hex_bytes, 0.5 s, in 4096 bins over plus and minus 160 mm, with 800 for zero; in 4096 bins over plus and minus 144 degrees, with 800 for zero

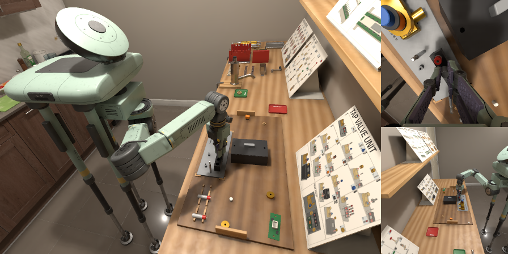R 46 648 669, 0 100 0, 71 0 -70, 12. Base. Camera 727, -7 60 80, 99 12 0

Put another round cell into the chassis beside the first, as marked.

801801863800800800EC6800800800
